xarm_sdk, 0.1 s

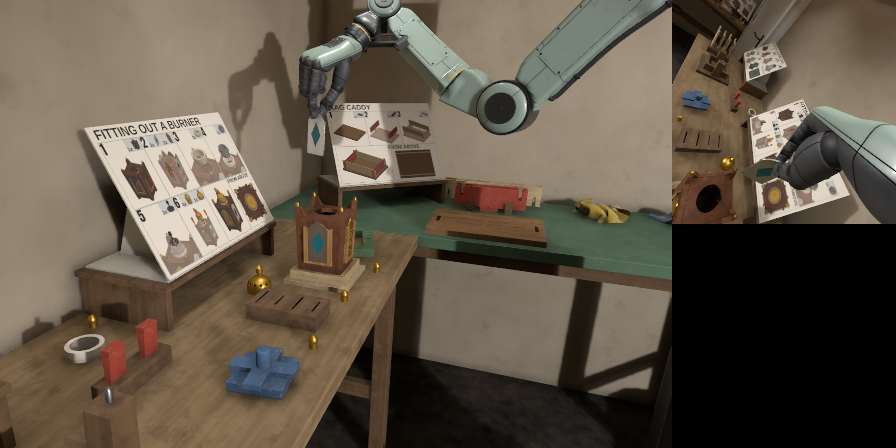R 703 -117 378, 23 0 -97, 67 73 15, 0, tips 20 47 148, 22 64 150, 8 54 76, -14 51 67. Base. Camera 442 909 455, 19 -94 -30, -98 -21 2
arm.set_servo_cartesian([703.4, -116.8, 377.7, 171.0, 9.8, 136.1])
arm.set_gripper_position(0)
arm.move_thumb(19.6, 47.2, 147.8)
arm.move_index(22.2, 63.5, 149.8)
arm.move_middle(8.2, 54.0, 75.9)
arm.move_ring(-13.6, 51.4, 67.4)
base.move(0.0, 0.0, 0.0)

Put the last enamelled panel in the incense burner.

arm.set_servo_cartesian([684.1, -157.2, 359.6, 171.0, 9.1, 144.6])
arm.move_thumb(20.7, 60.8, 143.3)
arm.move_index(24.1, 50.4, 144.9)
arm.move_middle(8.2, 53.2, 76.4)
arm.move_ring(-13.5, 50.5, 67.9)
base.move(-0.1, 0.0, 0.0)
